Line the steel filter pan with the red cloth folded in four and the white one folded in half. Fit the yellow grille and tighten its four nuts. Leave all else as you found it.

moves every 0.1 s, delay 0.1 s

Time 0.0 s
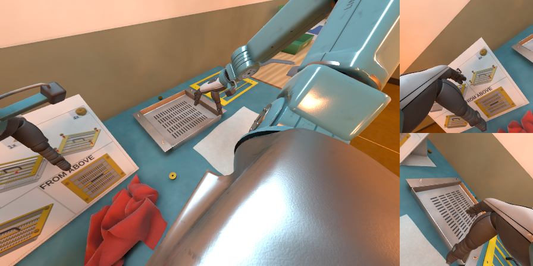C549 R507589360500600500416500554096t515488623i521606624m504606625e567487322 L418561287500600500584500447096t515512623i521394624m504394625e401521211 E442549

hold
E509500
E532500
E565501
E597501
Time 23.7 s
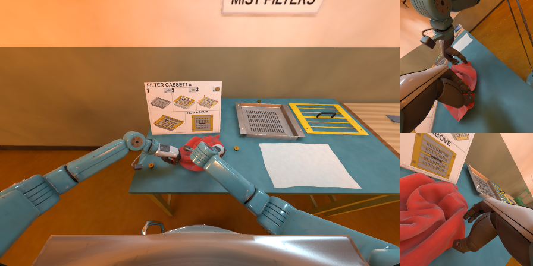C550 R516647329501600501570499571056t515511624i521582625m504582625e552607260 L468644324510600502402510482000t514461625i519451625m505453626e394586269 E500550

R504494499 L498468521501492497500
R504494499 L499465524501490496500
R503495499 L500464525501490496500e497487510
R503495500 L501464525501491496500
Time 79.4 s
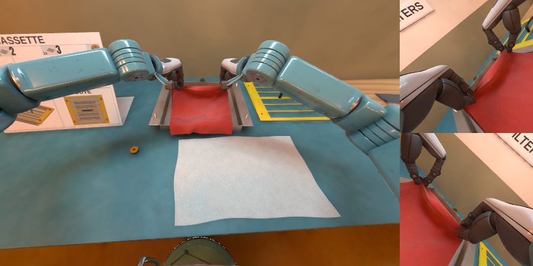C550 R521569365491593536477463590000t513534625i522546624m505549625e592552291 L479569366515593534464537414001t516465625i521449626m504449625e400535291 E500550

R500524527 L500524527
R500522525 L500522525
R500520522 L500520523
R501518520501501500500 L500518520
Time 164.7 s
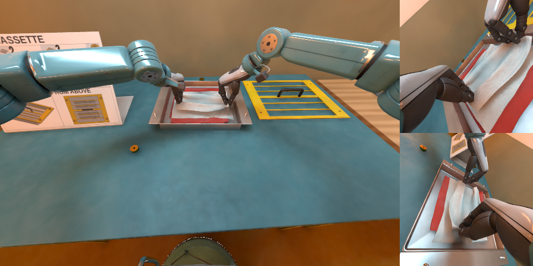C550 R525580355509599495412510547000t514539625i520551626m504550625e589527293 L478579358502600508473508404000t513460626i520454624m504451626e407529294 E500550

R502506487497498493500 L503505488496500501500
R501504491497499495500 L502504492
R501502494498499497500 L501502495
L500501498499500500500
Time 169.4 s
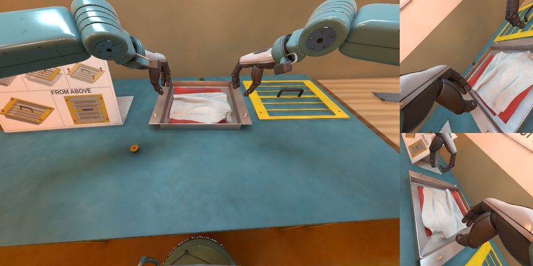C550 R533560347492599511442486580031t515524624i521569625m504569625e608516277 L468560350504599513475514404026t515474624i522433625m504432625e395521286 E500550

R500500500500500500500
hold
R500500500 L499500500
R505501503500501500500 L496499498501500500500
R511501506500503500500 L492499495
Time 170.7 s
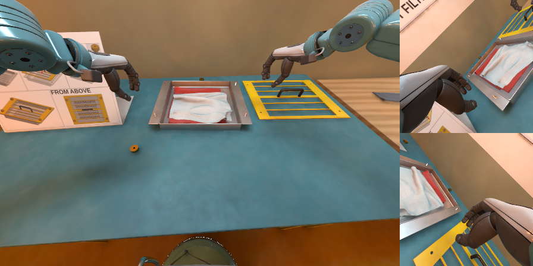C550 R564560362494599516466483592031t515524624i521569625m504569625e614519272 L445556335505598519475520405026t515474624i522433625m504432625e375524266 E500550

R548501524502512500500 L466494477502501500500
R547502524501512500500e498501503 L466494477
R547502524501511500500 L465495478501500499500
R545502524502511500500 L466495479502500499500
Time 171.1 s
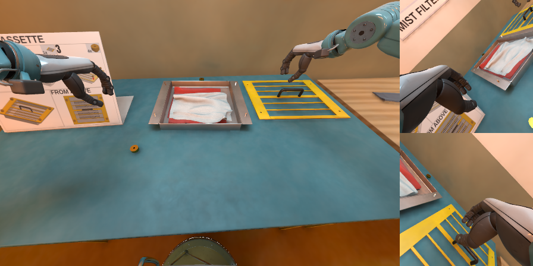C550 R584561372497598518482482597031t515524624i521569625m504569625e615521272 L430553325506597522475523406026t515474624i522433625m504432625e366529249 E500550

R541507521502510500500 L470495481502500500500
R535511518502509500500 L475496484501500500500
R524517512501506500500 L482497489501500500500
R514520507501504500500 L489498493
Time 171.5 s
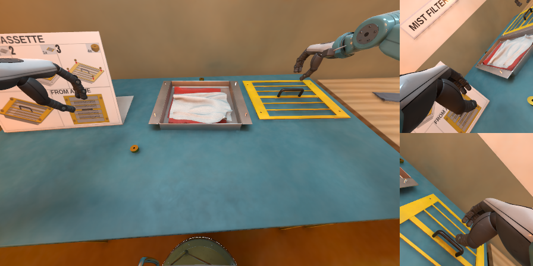C550 R601565381499598520496480598031t515524624i521569625m504569625e612524275 L418551318507597525475526407026t515474624i522433625m504432625e362534233 E500550

R506518504 L495499497
R502513502
R500507500
hold
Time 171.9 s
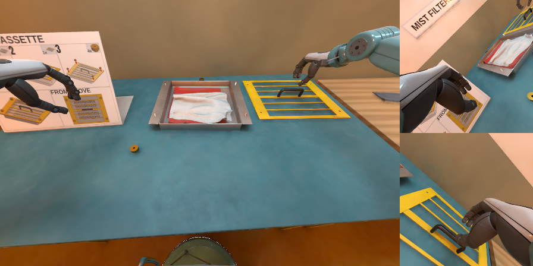C550 R604571382499598521498479598031t515524624i521569625m504569625e612528277 L416551317507597525475526407026t515474624i522433625m504432625e362536229 E500550

hold
hold
R500503500
R500508500
R501515500e500502500
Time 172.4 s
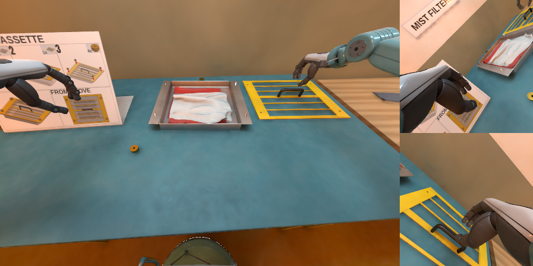C550 R604572382499598521498479598031t515524624i521569625m504569625e612528277 L416551317507597525475526407026t515474624i522433625m504432625e362536230 E500550

R502519500
R501519500
R501518500
R501512500
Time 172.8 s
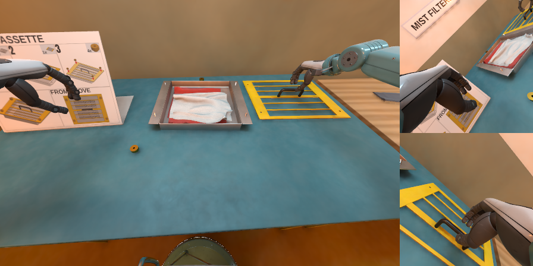C550 R604579382499598521498479598031t515524624i521569625m504569625e612530277 L416551317507597525475526407026t515474624i522433625m504432625e362535229 E500550

R500507500
hold
R500501500
hold
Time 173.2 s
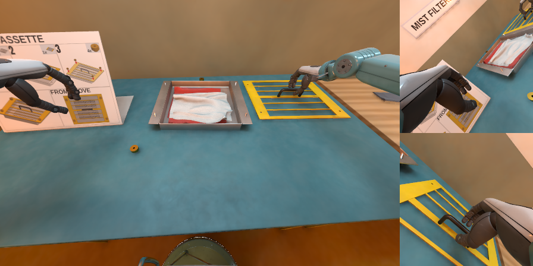C550 R604582382499598521498479598031t515524624i521569625m504569625e612532277 L416551317507597525475526407026t515474624i522433625m504432625e362535230 E500550

hold
Rt500503500i500498500m500498500
Rt500505500i500496500m500496500
Rm500496500
Rt500504500i500496500m500496500
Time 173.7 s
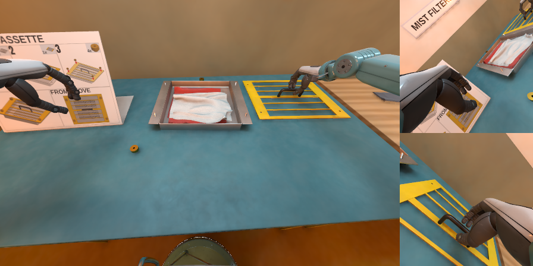C550 R604583382499598521498479598025t515527624i521566625m504567625e612532277 L416551317507597525475526407026t515474624i522433625m504432625e362535230 E500550

Rt500504500i500496500m500496500
Ri500496500m500496500
Rt500503500i500496500m500496500
Rt500503500i500496500m500496500
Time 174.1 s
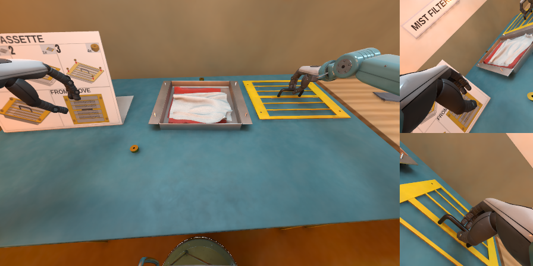C550 R604583382499598521498479598016t515531624i521562625m504562625e612532277 L416551317507597525475526407026t515474624i522433625m504432625e362535230 E500550

Rt500504500i500496500m500496500
Rt500504500i500495500m500495500
Rt500504500i501500500m500500501
Rt500505498i500497498m500499499
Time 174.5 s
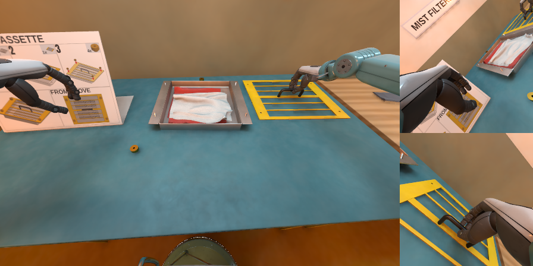C550 R604582382499598521498479598009t515534625i521558626m504558626e612532277 L416551317507597525475526407026t515474624i522433625m504432625e362535230 E500550

Rt501512496i499492497m500497498
Rt502517494i499488496m500494497
Rt502516494
Rt502516494i499488496m501493497
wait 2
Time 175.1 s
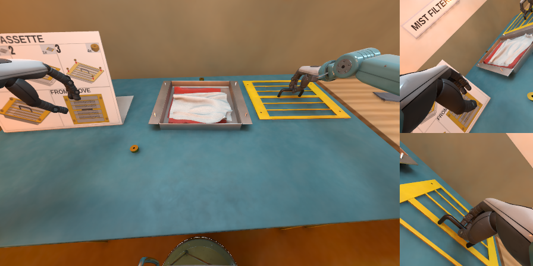C550 R604583382499598521498479598007t515536624i521557625m504558625e612532277 L416551317507597525475526407026t515474624i522433625m504432625e362535229 E500550

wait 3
R500499500
R500497500
R500493500
R500488500
R499480500
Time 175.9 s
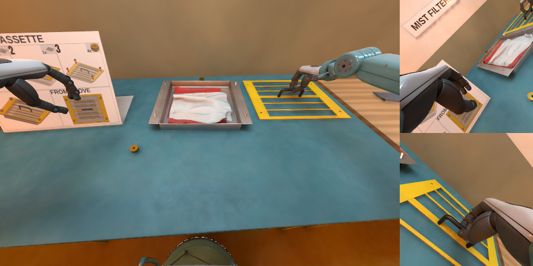C550 R604582382499598521498479598007t515535624i520557625m505557625e612532277 L416551316507597525475526407026t515474624i522433625m504432625e362535229 E500550

R499475500
R500470500
R500468500
R500470499
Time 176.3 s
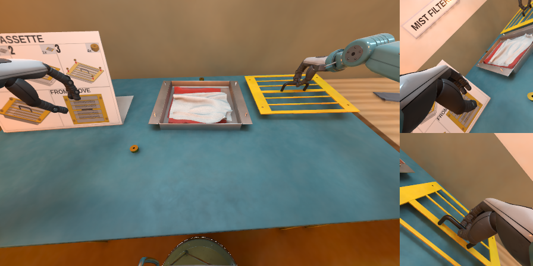C550 R604573382499598521498479598007t515535624i520557625m505557625e612529276 L416551317507597525475526407026t515474624i522433625m504432625e362535229 E500550

R500474499e497487502
R500481500
R499488500
R499495500
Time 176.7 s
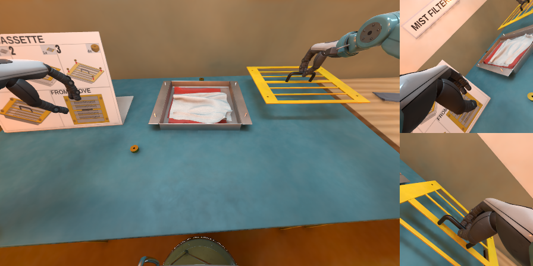C550 R604563382499598521498479598007t515535624i520557625m505557625e611524277 L416551317507597525475526407026t515474624i522433625m504432625e362536229 E500550

hold
hold
R496497499
R490498498t501517494m500495498
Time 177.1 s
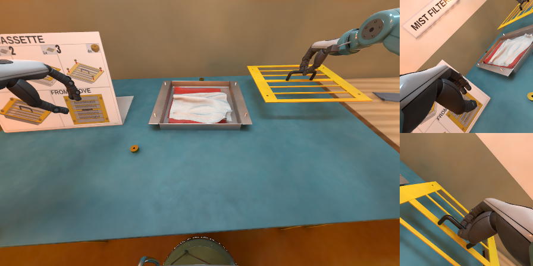C550 R604562382499598521498479598007t515535624i520557625m505557625e611524277 L416551317507597525475526407026t515474624i522433625m504432625e362536229 E500550

R480498496
R472498495
R465498495
R460498494e495490503
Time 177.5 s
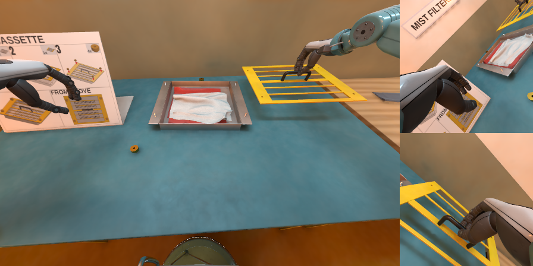C550 R596562381499598521498479598007t515535624i520557625m504557625e611523276 L416551317507597525475526407026t515474624i522433625m504432625e362536229 E500550

R458498493e493489504
R458497493500500501500e492492506
R458497494e490493507
R459498494e488493509
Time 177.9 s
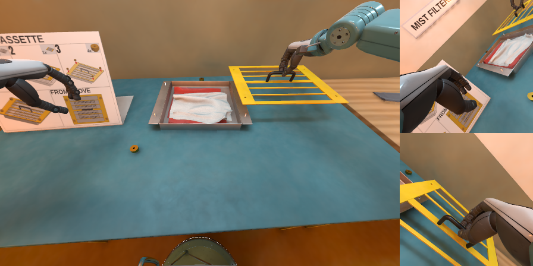C550 R579561379499598521498479598007t515535624i520557625m504557625e609519277 L416551317507597525475526407026t515474624i522433625m504432625e362535229 E500550

R459498494e487491508
R459499493
R458498493500500501500
R458498494
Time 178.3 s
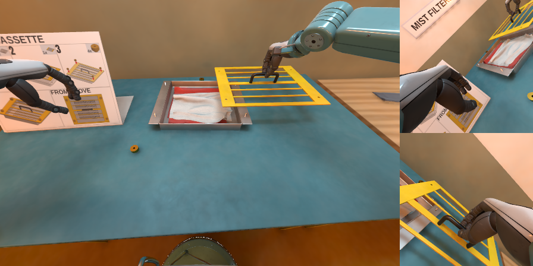C550 R561561376499598521498479598007t515535624i520557625m504557625e603516281 L416551317507597525475526407026t515474624i522433625m504432625e362535229 E500550

R458498494
R458497494e479493511
R459497493e477493511
R459498493e476493510 L500500499
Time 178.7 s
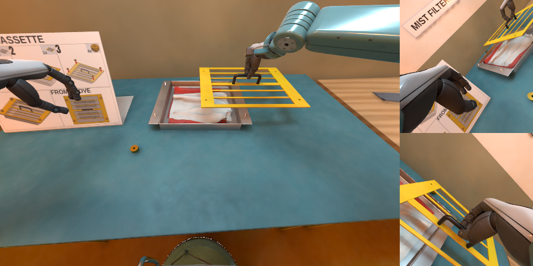C550 R543561374498598521499479598007t515535624i520557625m504557625e595514286 L416551317507597525475526407026t515474624i522433625m504432625e362535229 E500550

R458498494e474495511
R459497494e473495510
R459498493500500501500e472496509
R459498493e471497509
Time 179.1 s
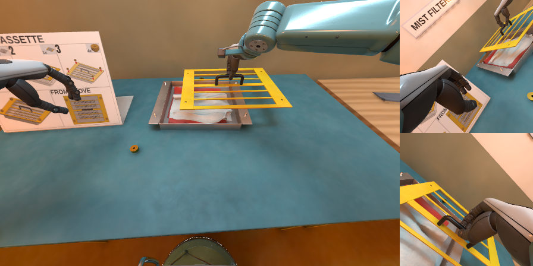C550 R525561371498598521499479598007t515535624i520557625m504557625e584512291 L416551317507597525475526407026t515474624i522433625m504432625e362535229 E500550

R459498494e469498508
R460498494501500501500e470497506
R466499495
R473500496
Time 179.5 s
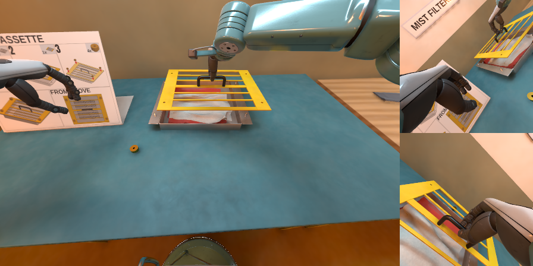C550 R508561369497598521499479598007t515535624i520557625m504557625e571511294 L416551316507597525475526407026t515474624i522433625m504432625e362535229 E500550

R483502497
R491504498
R497504499
R500504500
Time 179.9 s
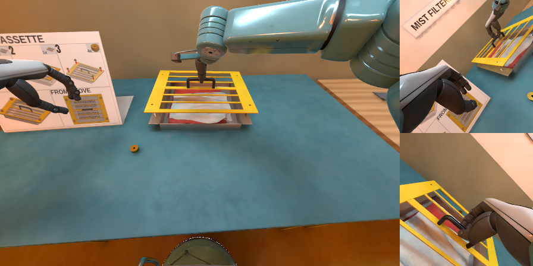C550 R499562368497598522499478598007t515535624i520557625m504557625e564512295 L416551316507597525475526407026t515474624i522433625m504432625e362535229 E500550

R500505500
R500505499
R500505499
R501504500
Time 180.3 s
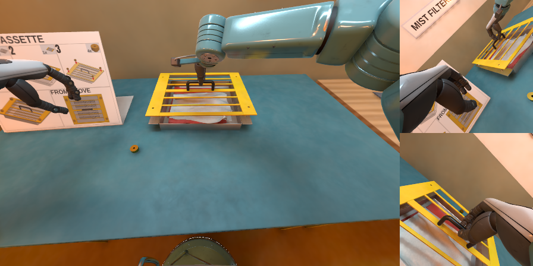C550 R499565368497598522499478598007t515535624i520557625m504557625e564513296 L416551316507597525475526407026t515474624i522433625m504432625e362535229 E500550

R501504500
R500503500
R500502499
hold
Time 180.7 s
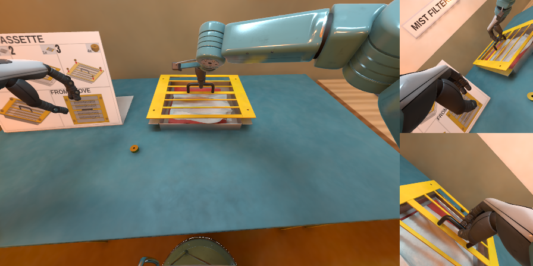C550 R499567368497598522499478598007t515535624i520557625m504557625e564515296 L416551316507597525475526407026t515474624i522433625m504432625e362535229 E500550

hold
hold
R499499500
R500499500500501500500t503517494
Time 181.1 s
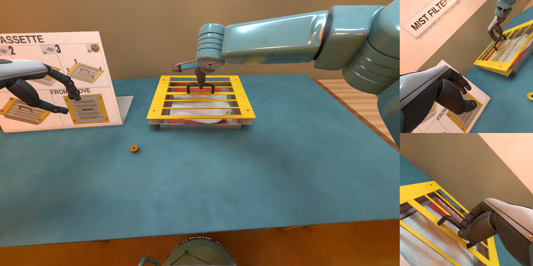C550 R499568368497598522499478598007t515535624i520557625m504557625e565515296 L416551316507597525475526407026t515474624i522433625m504432625e362536229 E500550

R500499499501501500500
R500499499501502500500
R500499499501502500500
hold
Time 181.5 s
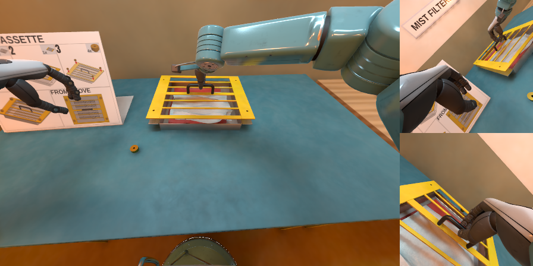C550 R499568368497597523501477597007t515535624i520557625m504557625e564515297 L416551316507597525475526407026t515474624i522433625m504432625e362536229 E500550

hold
hold
hold
R500499500500499499500
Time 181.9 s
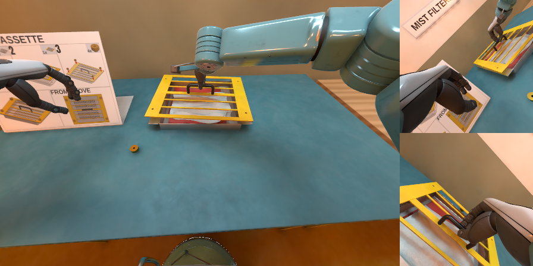C550 R499568368497597523502477597007t516535624i520557625m504557625e564515297 L416551316507597525475526407026t515474624i522433625m504432625e362536229 E500550

hold
R500499500499499499500
hold
R500498500500499500500
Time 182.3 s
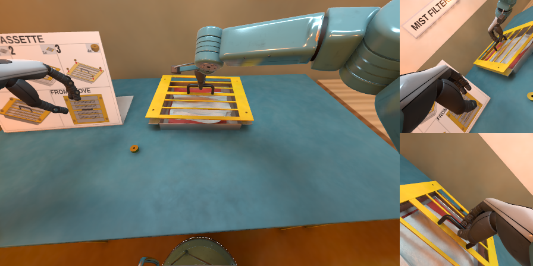C550 R499569368498597522500478597007t516535624i520557625m504557625e564515297 L416551316507597525475526407026t515474624i522433625m504432625e362535229 E500550

hold
R500498499
hold
hold
